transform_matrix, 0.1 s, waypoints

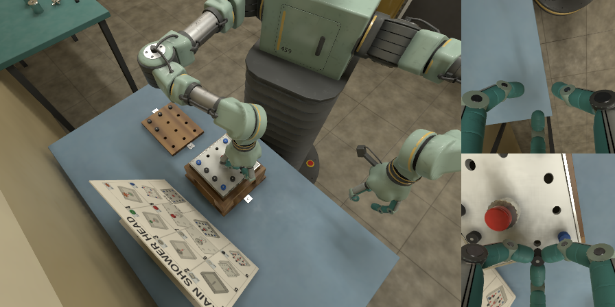R 452 13 127, 0 0 -100, -46 89 0, 11, tips 0 -14 132, 12 6 132, -11 6 132. L 370 345 169, 0 0 -100, -100 -7 0, 39, tips 0 27 146, 24 -14 147, -24 -14 147. Base. Camera 744 160 818, -40 -26 -88, -52 85 -1
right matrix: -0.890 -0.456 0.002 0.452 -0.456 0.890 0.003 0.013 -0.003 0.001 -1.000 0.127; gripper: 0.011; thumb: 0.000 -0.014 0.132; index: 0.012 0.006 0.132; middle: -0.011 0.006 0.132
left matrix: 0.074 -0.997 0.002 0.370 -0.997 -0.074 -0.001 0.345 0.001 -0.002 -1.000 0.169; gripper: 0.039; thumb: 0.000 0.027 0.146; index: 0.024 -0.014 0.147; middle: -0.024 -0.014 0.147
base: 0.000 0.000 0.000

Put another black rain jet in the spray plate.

right matrix: -0.890 -0.457 0.005 0.453 -0.457 0.890 0.002 0.012 -0.005 -0.001 -1.000 0.119; gripper: 0.000; thumb: 0.000 -0.009 0.129; index: 0.004 0.002 0.127; middle: -0.003 0.002 0.127
left matrix: 0.074 -0.997 0.002 0.370 -0.997 -0.074 -0.001 0.344 0.001 -0.002 -1.000 0.170; thumb: 0.000 0.026 0.146; middle: -0.024 -0.015 0.147
